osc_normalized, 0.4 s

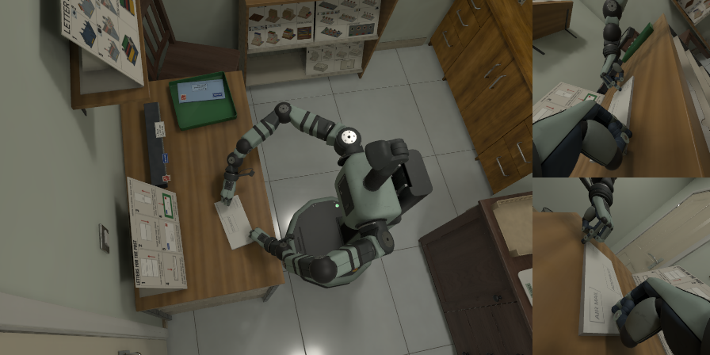R 583 -119 836, 16 32 -93, 38 85 36, 0, tips 18 37 67, 14 44 106, 5 36 62, -8 33 55. L 491 43 830, 20 -22 -95, -61 73 -30, 0, tips 18 -37 68, 15 -39 104, 5 -37 62, -8 -33 56. Base. Camera 649 456 2589, -13 -35 -93, -98 19 7

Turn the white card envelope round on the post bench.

[-0.035, 0.066, 0.003, 0.000, 0.000, 0.000, 1.00, 0.000, 0.000, 0.000, 0.000, -0.016, -0.005, 0.000, 0.000, 0.000, 0.000, 0.000, 0.000, 0.348, 0.201, -0.001, 0.000, 0.000, 0.000, 1.00, 0.000, 0.000, 0.000, -0.002, -0.009, 0.003, 0.000, 0.000, 0.000, 0.000, 0.000, 0.000, 0.000, 0.000, 0.000]
